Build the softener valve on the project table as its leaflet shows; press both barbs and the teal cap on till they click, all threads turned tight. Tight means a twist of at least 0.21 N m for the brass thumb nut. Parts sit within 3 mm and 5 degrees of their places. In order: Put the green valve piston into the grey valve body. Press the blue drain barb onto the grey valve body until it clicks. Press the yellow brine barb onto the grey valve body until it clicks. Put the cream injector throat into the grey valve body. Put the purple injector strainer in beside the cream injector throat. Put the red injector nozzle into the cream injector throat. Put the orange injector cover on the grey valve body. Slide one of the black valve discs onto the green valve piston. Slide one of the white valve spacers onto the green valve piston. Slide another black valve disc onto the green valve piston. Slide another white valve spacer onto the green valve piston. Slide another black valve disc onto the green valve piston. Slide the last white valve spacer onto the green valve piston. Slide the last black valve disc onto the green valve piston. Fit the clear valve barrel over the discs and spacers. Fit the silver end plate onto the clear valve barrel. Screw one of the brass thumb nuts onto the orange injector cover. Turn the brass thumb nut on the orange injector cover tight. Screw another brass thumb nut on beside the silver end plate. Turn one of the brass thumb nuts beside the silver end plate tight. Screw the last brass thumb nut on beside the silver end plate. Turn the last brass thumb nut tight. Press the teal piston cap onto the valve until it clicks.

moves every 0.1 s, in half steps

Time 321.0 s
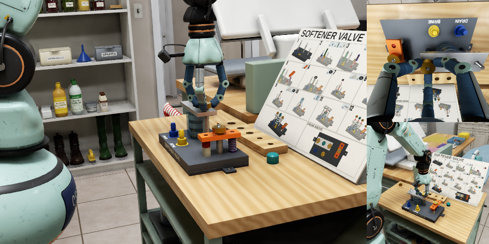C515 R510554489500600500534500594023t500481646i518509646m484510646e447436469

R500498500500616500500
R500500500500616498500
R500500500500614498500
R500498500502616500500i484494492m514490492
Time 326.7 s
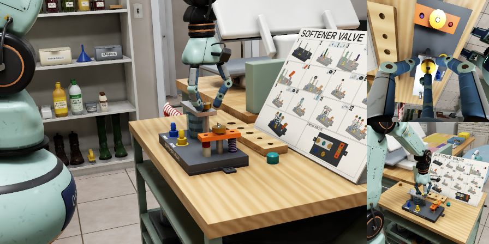C515 R510554489500600500400500499035t500474647i522513647m478513647e447436469

hold
R500500500500500500500
hold
Rt500506500i496498500m505497500
R500500500500504500500
R500500500500506500500t500506500i496498500m505497500
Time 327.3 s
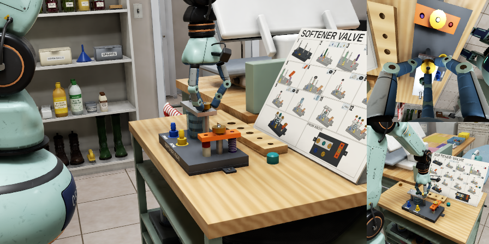C515 R510554489500600500400500501027t500479647i519511647m482511647e447436469

R500500500500514500500i496498500m504497500
R498500500500528500500t500503499i499499499m502499499
R498500500500562500500t500507497i492496497m508495496
R500502500500596500500t500512494i486493493m513491492
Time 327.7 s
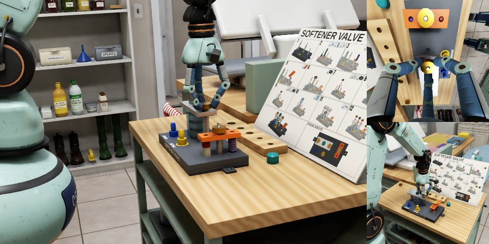C515 R510554489500600500406500535024t500480647i519509646m483510647e447436469

R500500500500610500500t500515493i483492491m516489490
R500500500500614500500
R500500500500614500500i484493492
R500498500500612500500i484494492
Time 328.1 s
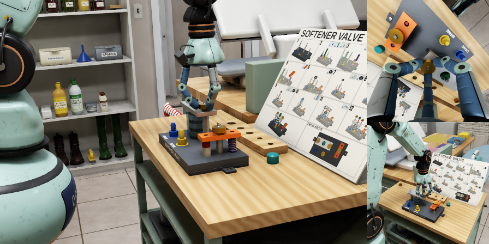C515 R510554489500600500464500593023t500481647i518509646m484510646e447436469

R500500502500614500500
R500500502500614500500
R500498500500616500500
R500498500500614500500
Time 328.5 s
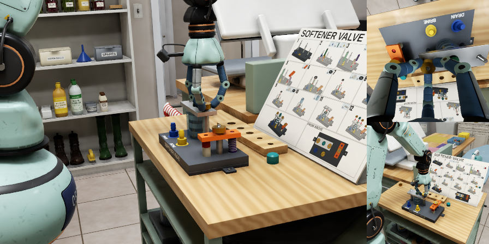C515 R510554489500600500547501588023t500481647i518509646m484510646e447436469

R500500502500614498500
R500500500500612498500
R500498500502612500500
R502500500502612500500i483495493
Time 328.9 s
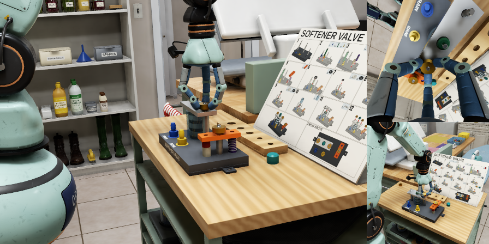C515 R510555489500600500597500523023t500481647i517509646m483510646e447436469

R502500500500614500500
R500498500500614500500
R500500500500612500500
R500500500500614500500
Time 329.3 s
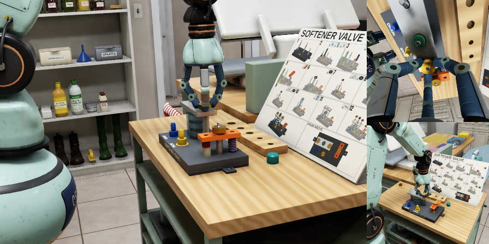C515 R510555489500600500581500441023t500481647i517510646m483510646e447436469

R500500500498616500500t500513494i484494492m515489492
R500500500498612500500
R500500500500612498500
R500500498500612498500
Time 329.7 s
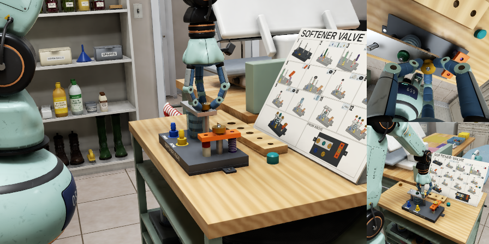C515 R510555489500600500510500400023t500481646i517510646m483510646e447436469

R500500498500614500500
R500500500500616500500
R498500500500614500500
R498500500500604500500
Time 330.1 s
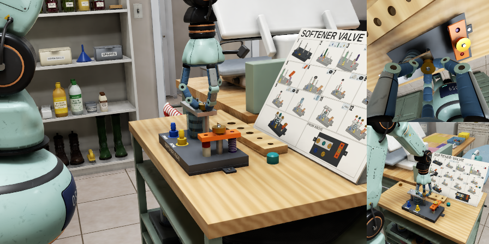C515 R510555489500600500431500427023t500481646i517510646m483510646e447436469

R498500500500564500500
R498500500500524500500
R498500500500504500500
hold
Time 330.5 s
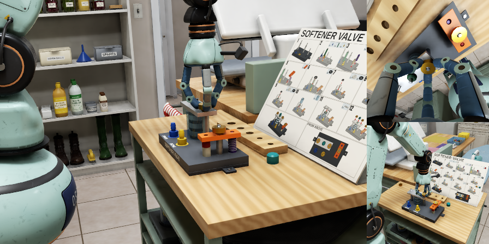C515 R510555489500600500418500443023t500481646i517510646m483510646e447436469

Rt500510496i488496495m512491494
R498500500500498500500t500503498i496498498m504497498
R498500500500496500500t500499500i501500500m499501500
R498500500500494500500t500497500i503502500m497502500
R500500502500484500500t500496500i504503500m496503500
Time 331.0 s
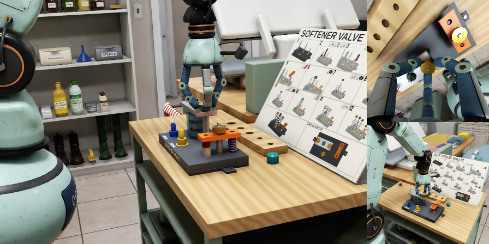C515 R510555489500600500420500440028t500478647i519511646m481511647e447436469

R500500502500446500500
R500500500500404500500t500497500i501501500m498501500
R500500498500386500500i501500500
R500500500500382500500
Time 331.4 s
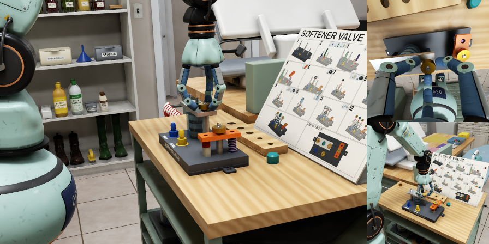C515 R510555489500600500479500402034t500475647i522512646m478513647e447436469

R500500500500380500500i501500500
R500500500500382500500
R500500500500382500500
R500500500500382500500
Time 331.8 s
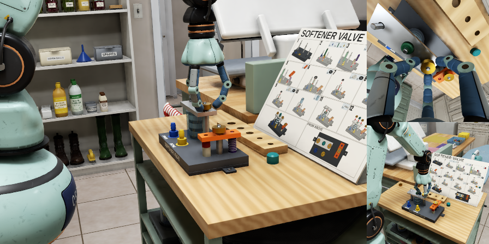C515 R510555489500600500563500422035t500474647i522512646m478512647e447436469

R500500500500380500500
R500500500500382500500
R500500500500382500500
R500500500500382500500
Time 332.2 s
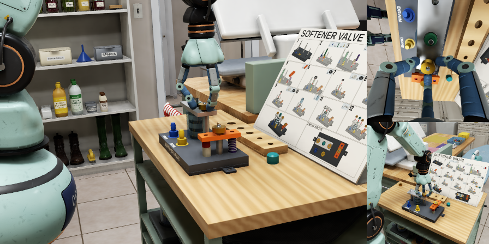C515 R510555489500600500599500488035t500474647i522512646m478512647e447436469

R500500500500382500500
R500500500498382500500
R500500500498382500500
R500500500500380502500
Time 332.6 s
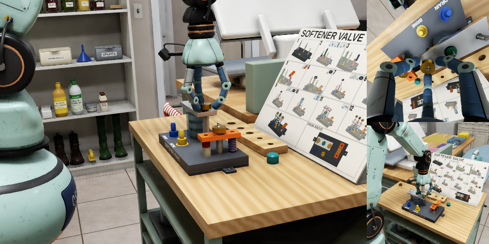C515 R510555489500600500563500577035t500474647i522512646m478512647e447436469

R500500500500382502500
R502500500500382500500
R500500500500382500500
R500500500500380500500
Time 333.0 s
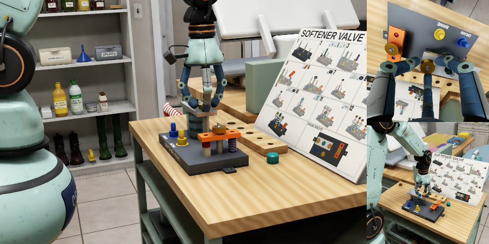C515 R510555489500600500480500598035t500474647i522512646m478512647e447436469

R500500500500380500500
R500500500500388500500
R500500500500432500500
hold
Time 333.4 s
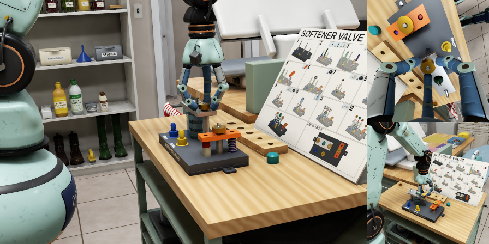C515 R510555489500600500426500567035t500474647i522512646m478512647e447436469

R500500500500496500500
hold
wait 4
R500502500
hold
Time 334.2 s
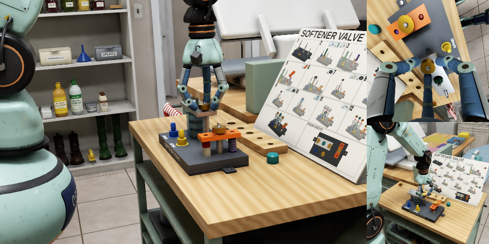C515 R510555489500600500424500566035t500474647i522512646m478512647e447436469

hold
hold
R500500500500502500500t500506500i492496500m504498500
R500500500500506500500
R500500500500510500500t500506500i496498500m504498500
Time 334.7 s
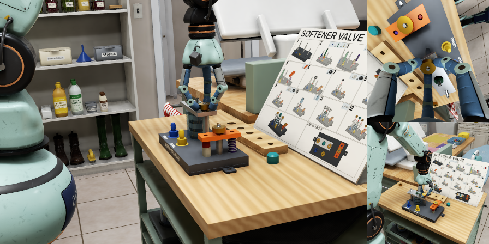C515 R510555489500600500426500568026t500478647i518510647m481511647e448436469

R500500500500514500500t500500499i500501500m504497500
R500500500500524500500t500500499m504497500
R500500500500538500500t500508497i490495496m508495497
R500500500500566500500t500520491i476486486m520488487
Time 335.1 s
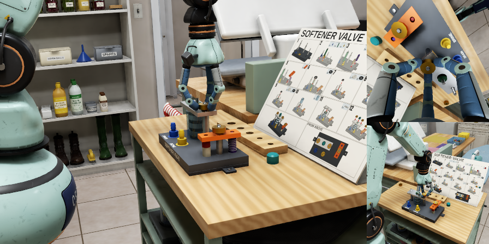C515 R510555489500600500445500583024t500479647i518510647m484510647e447436469

R500500500500592500500t500525487i470483480m526484481
R500500500500606500500t500525487i470483479m527484480
R500498500500606500500t500527485i467483476m529481477
R500498500500608500500t500529483i464482472m532479473
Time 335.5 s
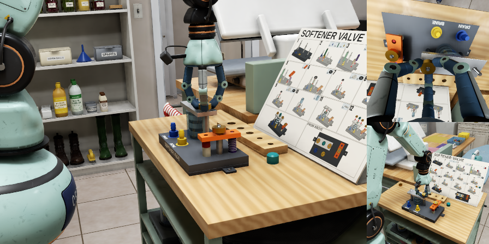C515 R510555489500600500520500598022t500481646i517508646m485511646e448436469

R500498500500608500500t500530481i462481470m533478471
R500498502500608500500
R500498502500608500500i463482470
R500498500500608500500
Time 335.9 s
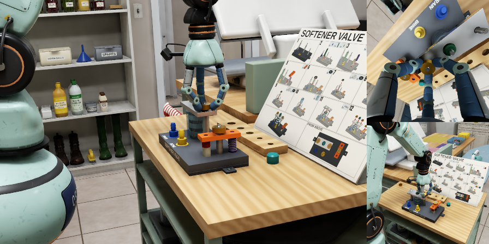C515 R510555489500600500584500553021t500481646i517508646m485510646e448436469

R500498500500608500500
R500498500500608500500
R500498500500602500500
R500498500500584500500
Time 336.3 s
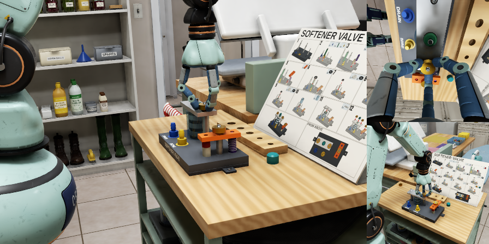C515 R510555489500600500598500479021t500481646i517508646m485511646e448436469

R500498500498562500500
R500498500498552500500
R500498500500550500500t500529482i462483470m533477470
R500498500500550498500
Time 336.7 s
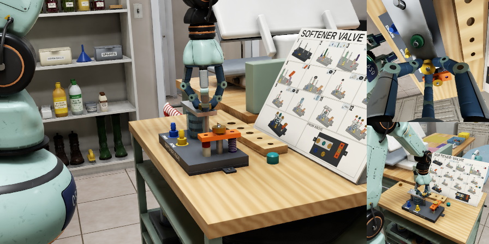C515 R510555489500600500584500446021t500482646i517508646m485511646e448436469

R500498500500550498500
R500498500500550500500
R500498500500552500500i461484470m532475470
R500498500500550500500
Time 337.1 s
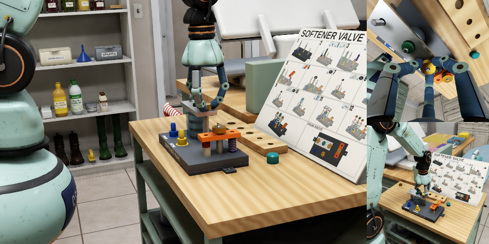C515 R510555489500600500558500419021t500482646i518506646m486512646e448436469

R500498500500550500500i460487470
R500498500500550500500
R500498500500550500500t501529483i459488470m530472471
R500498500500538500500
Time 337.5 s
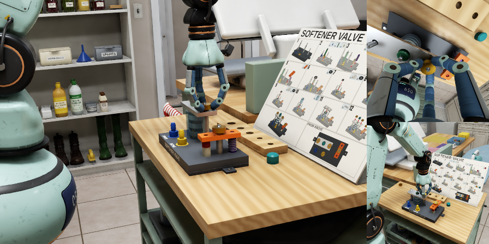C515 R510555489500600500521500402021t500482645i518505646m487513646e448436469

R500498500500524500500t501528483i459490469m529470470
R500498500500518500500
R500498500500518500500t501528483i458491469
R500500500500500500500t501528484i458492470m528468470
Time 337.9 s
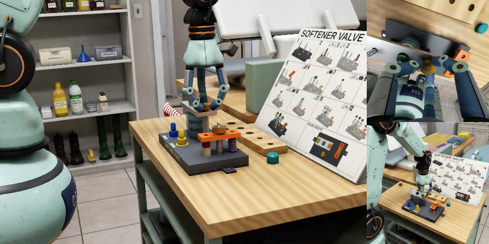C515 R510555489500600500510500400021t500482645i518505646m487514646e448436469

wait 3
Rt501528483i457493470m528467469
Rt501527484i458492470m529469469
Rt501514494i477495488m517483488
R498500500500500500500t500499500i500499500m501500500
Rt500498500i502501500m498501500
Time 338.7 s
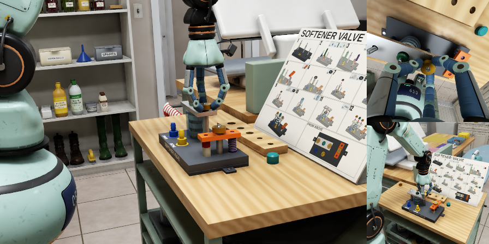C515 R510555489500600500514500401023t500481646i519505646m486514646e448436469

R500500500t500496500i503502500m496501500
R500490500t500492500i506506500m491502500
R500474500t500491500i506508500m490501500
R500458500500496500500t500494500i504507500m493500500
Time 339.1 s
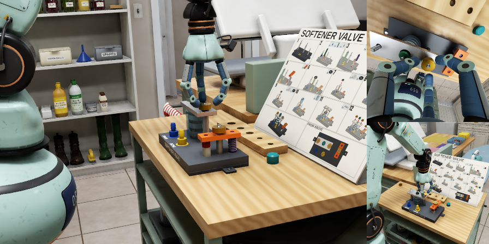C515 R510552489500600500514500401037t500473646i524510646m478516646e446435469

R500446502500488500500i501504500m497499500
R502450514500476500500
R503472528500464500500i499500500
R507490548500442500500
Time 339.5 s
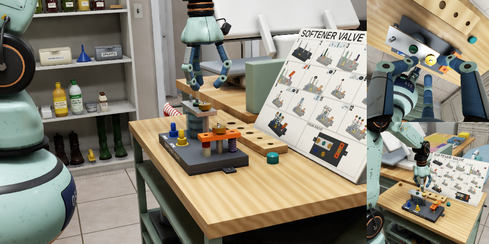C515 R510543493500600500536500407042t500471646i525514646m475515646e442434468

R508498566500414500500
R508500578500396500500
R506500578500392502500
R506500576500390500500
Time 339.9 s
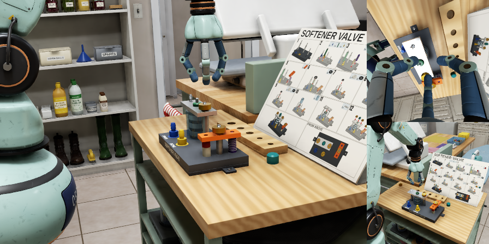C515 R512543510500600499591500459041t500471646i525514646m475515646e446436473

R508502576502392500500
R508506576502392500500
R508510576500390500500
R508514576500388500500
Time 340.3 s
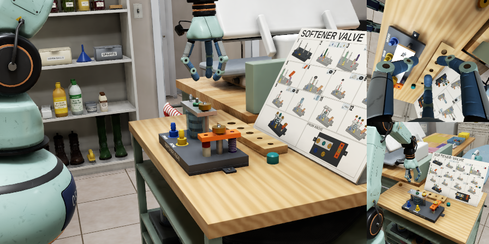C515 R513544527500600499592500540041t500471646i525514646m475515646e451440481

R506514574502390500500
R506514574502392500500
R508514576500390500500
R508516576500390500500
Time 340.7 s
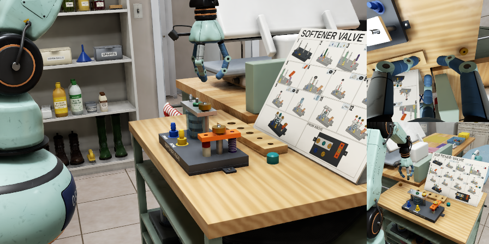C515 R515547541500600500542500591041t500471646i525514646m475515646e456446490

R506516574500390500500
R508516574502388500500
R508516576502388500500
R508516576500390500500
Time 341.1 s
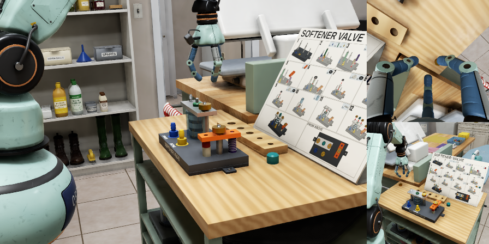C515 R517551560500600500452500588041t500471646i525514646m475515646e461454501

R506518578500390500500
R506534574502404500500
R506554562502430500500
R505572544502456498500
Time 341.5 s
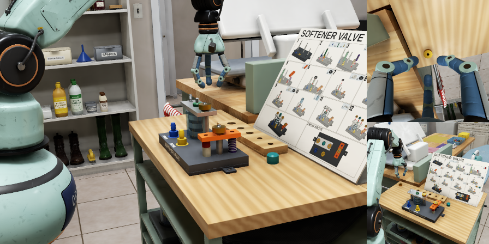C515 R518560575499600500409500542041t500471646i525514646m475515646e465466512

R501582522
R500574506
R500552500500500500500
R500530498
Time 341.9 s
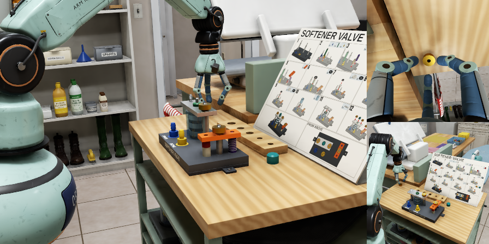C515 R518574576500600500408500538041t500471646i525514646m475515646e468473516

hold
hold
R500502500
R498514500
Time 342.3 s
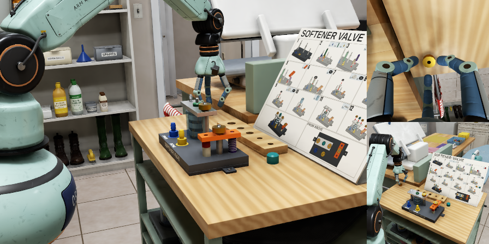C515 R518575576500600500408500538041t500471646i525514646m475515646e468474517

R494526502
R496528502
R498522500
R500512500
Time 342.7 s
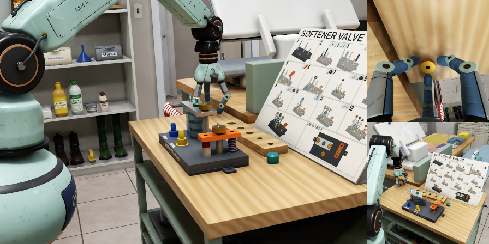C515 R517580576500600500408500539041t500471646i525514646m475515646e469476518

R500504500
hold
hold
Rt500511500i490495500m509494500
hold
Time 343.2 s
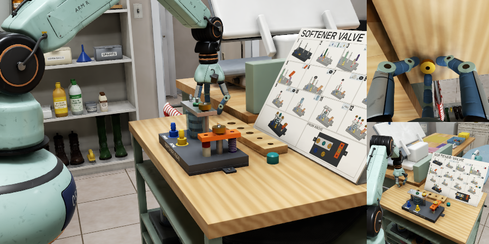C515 R517580576500600500408500539032t500476646i521512647m479512647e469476518

Rt500510500i491495500m509494500
Rt500502499i496498498m504498498
Rt500505497i491494495m509495495
Rt500509495i487492492m513493492
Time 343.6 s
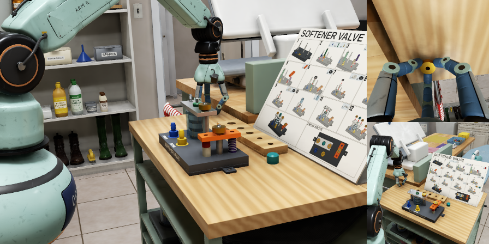C515 R517580576500600500408500538024t500480646i517510646m482510646e469476518

R500492500t500507497i490494495m510495495
R500476500m509495496
R500452500i491496496
R500428500
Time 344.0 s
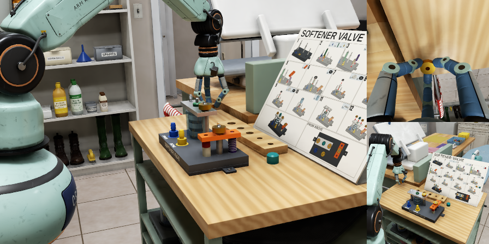C515 R517573576500600500408500539024t500480646i517509646m482510646e468474517

R498410494500498500500t500508497i489495495m511494495
R496402486t500509496i488494494m512493494
R491414466500494500500t500510495i486493493m514492493
R486434440500486500500
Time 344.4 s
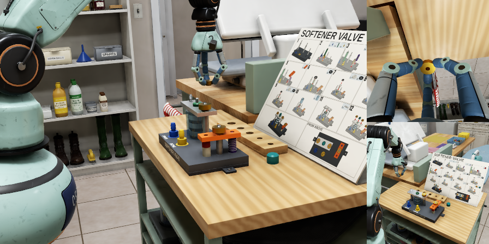C515 R516554571501600500406500535023t500481645i517510646m482510646e464463510

R478454413500478500500
R475468397500476502500
R473476395498474502500
R475478395498474500500
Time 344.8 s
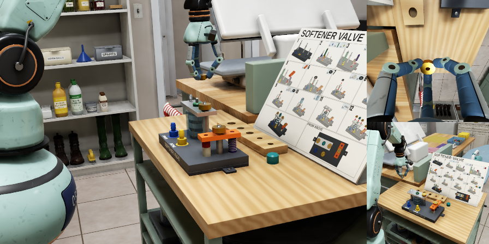C515 R510547549500600501401500517023t500481645i517510646m482510646e457448496

R473478393498474500500
R473476391498472500500
R475478395498474502500
R475480399498476502500
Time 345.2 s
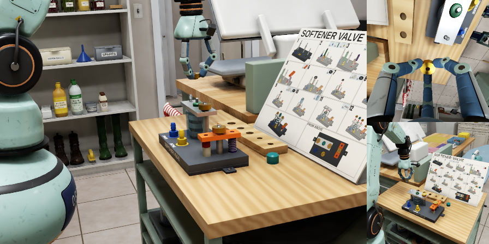C515 R505543529501600501400501500023t500481645i517510646m482510646e447438481

R478492415498480500500
R484508440498486500500
R491522462498490502500t500508497i489494494m512494494
R497532482t500506497i491495495m510494495
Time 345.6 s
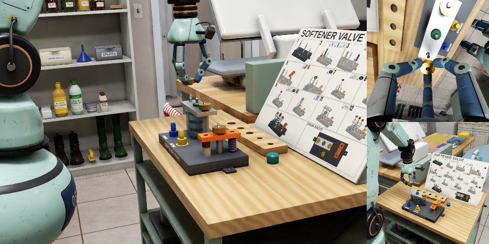C515 R501544515500600500401500488023t500481645i517510646m482510646e442434474

R500532494500498500500t500506498i491495496m509495496
R500520500
R500508500
hold
hold
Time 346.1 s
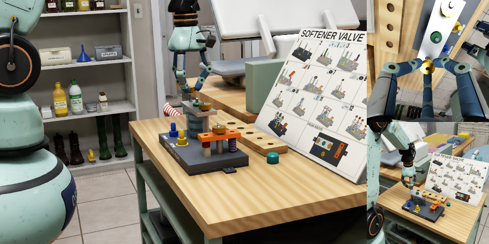C515 R502549514500600500401500487024t500480646i517509646m482510646e444435475

hold
R500502500
R500504498498500498500
R500506498
R500508500
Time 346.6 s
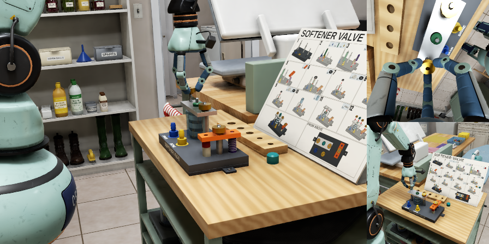C515 R502550514501600500401501487024t500480646i517509646m482510646e444435475

R500510500
R500510500
R500510500t500507497i491496496
R500510500
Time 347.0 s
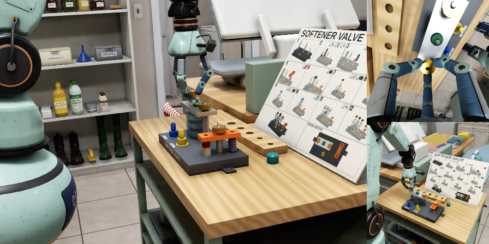C515 R502552514501600500401501487024t500480646i517509646m482510646e445436476

R500510500
R500510500
R500510500
R498510500
